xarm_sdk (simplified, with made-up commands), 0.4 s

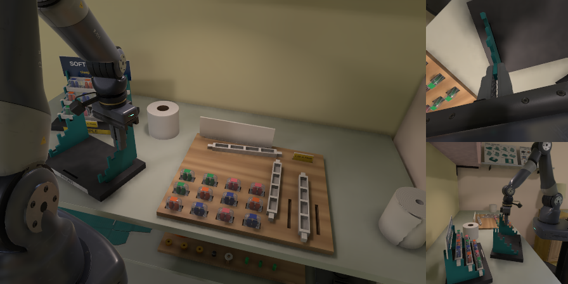R 393 145 855, 0 0 -100, 3 100 0, 6. Base. Camera -40 -365 1320, 72 39 -58, 50 -86 5
arm.set_servo_cartesian([392.8, 145.3, 854.9, 179.9, 0.2, 178.3])
arm.set_gripper_position(43)
base.move(0.0, 0.0, 0.0)

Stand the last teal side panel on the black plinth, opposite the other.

arm.set_servo_cartesian([392.2, 145.4, 841.3, 179.9, 0.3, 178.3])
arm.set_gripper_position(37)
